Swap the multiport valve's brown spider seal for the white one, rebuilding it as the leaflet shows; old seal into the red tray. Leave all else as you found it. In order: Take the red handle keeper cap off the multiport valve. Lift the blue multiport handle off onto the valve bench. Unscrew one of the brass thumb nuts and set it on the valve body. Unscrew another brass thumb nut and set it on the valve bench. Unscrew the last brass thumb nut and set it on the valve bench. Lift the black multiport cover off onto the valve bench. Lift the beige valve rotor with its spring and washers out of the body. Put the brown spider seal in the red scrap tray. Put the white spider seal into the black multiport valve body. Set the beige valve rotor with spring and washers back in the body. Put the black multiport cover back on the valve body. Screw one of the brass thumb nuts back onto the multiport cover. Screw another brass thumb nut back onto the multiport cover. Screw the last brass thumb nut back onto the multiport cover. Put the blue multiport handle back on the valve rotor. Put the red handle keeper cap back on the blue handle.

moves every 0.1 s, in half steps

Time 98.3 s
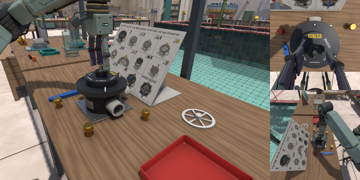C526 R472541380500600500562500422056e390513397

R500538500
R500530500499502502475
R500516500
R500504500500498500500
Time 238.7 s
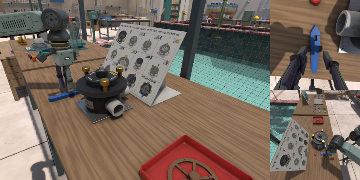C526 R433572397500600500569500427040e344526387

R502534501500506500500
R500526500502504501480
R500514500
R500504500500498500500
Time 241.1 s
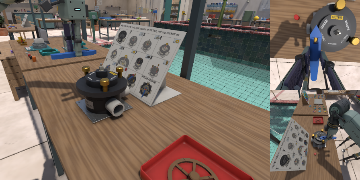C526 R453531382499600500566501425024e370507391

R560488458e558476501
R550502464e547480499
R541512469e536488501
R528518479498500499500e523498503
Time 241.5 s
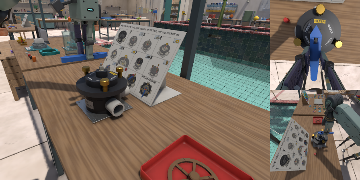C526 R463532375498600500566501425024e381503391

R516518490e512504504
R507512495e503504503
hold
hold
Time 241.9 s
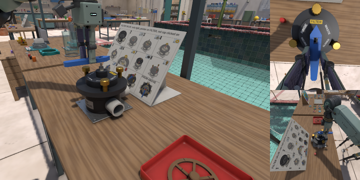C526 R465534374499600499566500425024e382504392

hold
R499502502
R499502502499500502500
R500504503
R502508501
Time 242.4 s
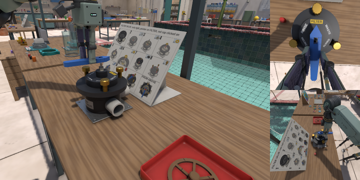C526 R464534374498600498566500425024e382504392

R500512500
R498512499
R500510500
R500510500
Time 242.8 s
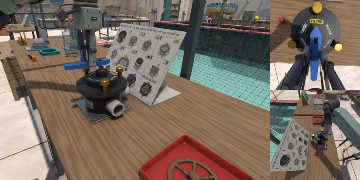C526 R465537374498600499566500425024e382505392

R500510500
R500510500
R500510500
R500512500
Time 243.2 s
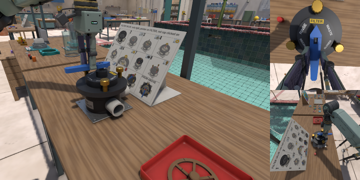C526 R465539374498600499566500425024e382506393

R500512500
R500510500
R500508500
hold
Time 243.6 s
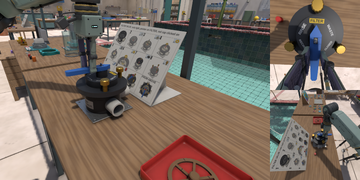C526 R465541374498600499566500425024e382507394

hold
R500500500500500500516
hold
hold
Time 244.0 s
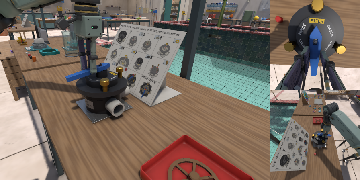C526 R465542374498600499566500425030e381507394

hold
hold
hold
R500496500
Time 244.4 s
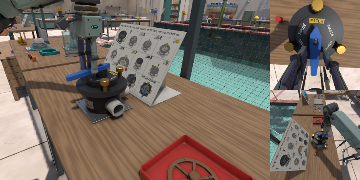C526 R465541374498600499566500425040e381507394

R500480500
R500462503
R497456516500502500497e500482490
R493462533
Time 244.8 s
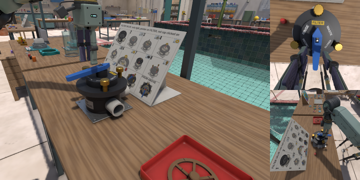C526 R464534376498600499565500424037e382505392

R490482556
R488502575
R485524588501502498500
R485540591
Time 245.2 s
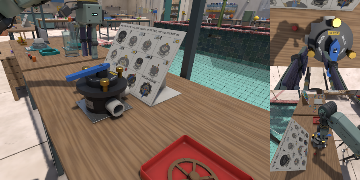C526 R461536393499600498564499423037e379509394

R485552588e479538514
R486560581503502500500e480536512
R487570577e479542514
R489574568501502498500
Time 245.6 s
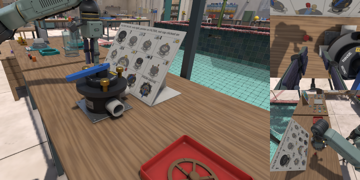C526 R458549411499600499564500423037e375518397

R490574554501502498500
R494568539
R497562526503502500500e486516501
R497556516e484496495
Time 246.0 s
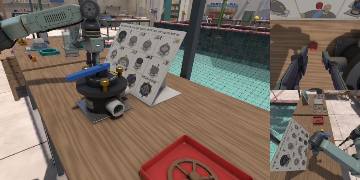C526 R457564419500600500562500422037e372525399

R498542509e488496496
R500532503
R500518500
hold
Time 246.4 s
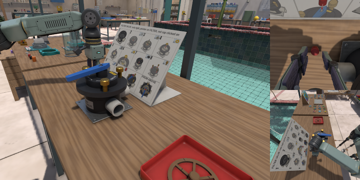C526 R457570419500600500562500422037e371526399

hold
hold
R500518500
R502534501500502500500
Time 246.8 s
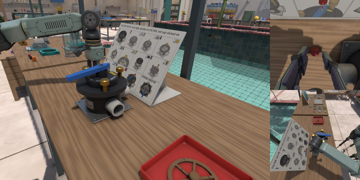C526 R457572419500600500562500422037e370527399

R502536501
R500528500500502500477
R498514499
R500504500500498500500
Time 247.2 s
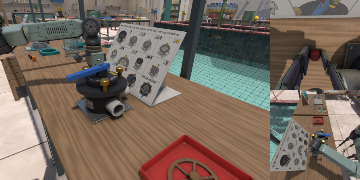C526 R457577419500600500561500421027e370530400

hold
hold
hold
hold
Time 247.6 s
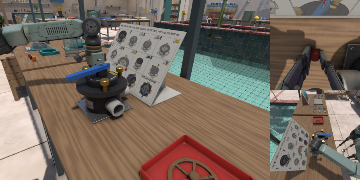C526 R457577419500600500562500422022e370529400

hold
R498478499500500500490
R500454497
R505432491
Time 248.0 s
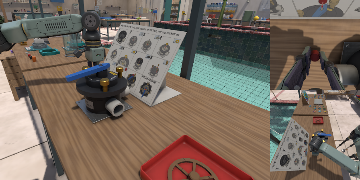C526 R457571419500600500562500422021e370527399

R508418481
R515408466
R519408451
R522414441
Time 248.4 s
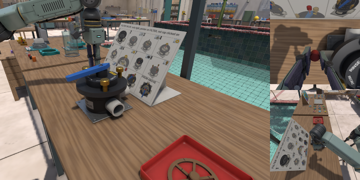C526 R460551410500600500562500422021e374517397

R525422435
R528428430e529452483
R529436426e531452481
R531448424e531460481
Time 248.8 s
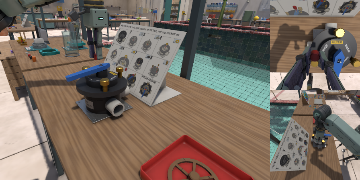C526 R466536395500600500562500422021e381507393

R528460427e531468484
R525474438e524478489
R521488445e527496501
R515508463e523522516
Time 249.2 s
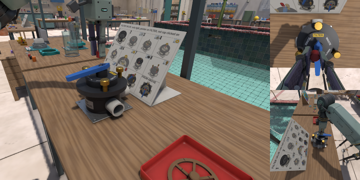C526 R472531381500600500562501421021e387502391

R508518481e513524516
R503514493
hold
R500500500
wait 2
R500502500
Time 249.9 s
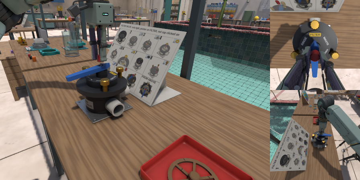C526 R472534380500600500562500422021e389505393

R502504501
R500506503
R500508500
R500510500
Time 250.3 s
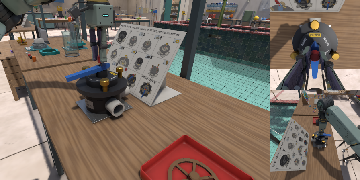C526 R472535380500600500562500422021e389506394

R500510500
R500510500
R500510500
R500514500
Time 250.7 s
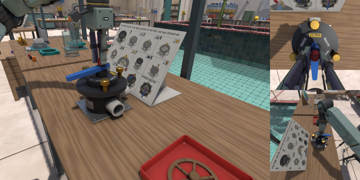C526 R472537380500600500562500422021e389507394

R500510500
R500510500
R500514500
R500518500
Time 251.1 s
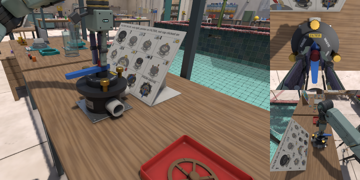C526 R472538380500600500562500422021e389507395

R500520500
hold
hold
R502512501
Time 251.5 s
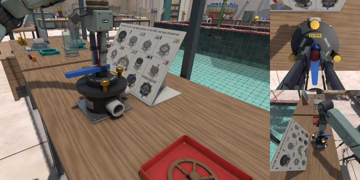C526 R472538380500600500562500422021e388508395

R502504501
R502500501500500500500
R500496500
hold
R500496500
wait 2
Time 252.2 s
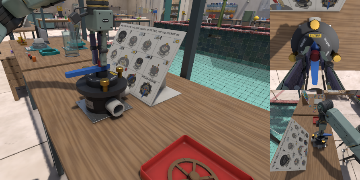C526 R472538380500600500562500422021e389508395

R500496500500500500516
hold
hold
R500500500
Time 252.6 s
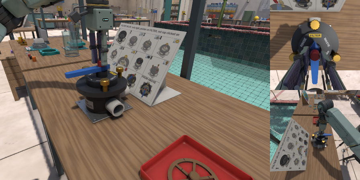C526 R472537380500600500562500422029e389507394

hold
hold
R500498500
R500480500
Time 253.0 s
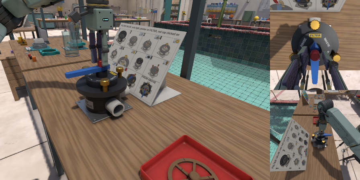C526 R472537380500600500562500422038e389507394

R498460499500500500540
R486450489500500500540
R474448479500500500540e487472481
R467456474500500500539e478476482
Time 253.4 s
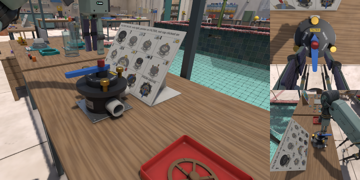C526 R468526377500600500562500422052e388503392

R466468472e477484487
R471480476
R478486482
R488492490
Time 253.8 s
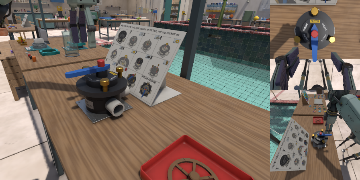C526 R463521372501600500562500422080e383500390

hold
hold
hold
hold
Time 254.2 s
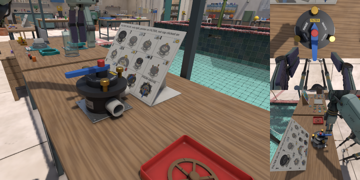C526 R462521372500600500562500422080e383500389

hold
hold
hold
hold
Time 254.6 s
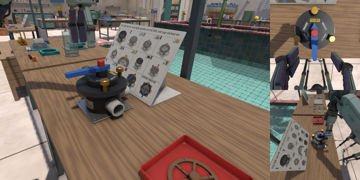C526 R463521372500600500562500422080e383500389

hold
hold
hold
hold
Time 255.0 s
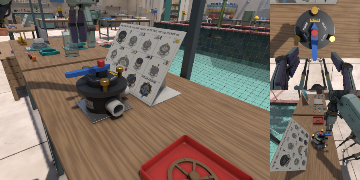C526 R463521372500600500562500422080e383500389

done
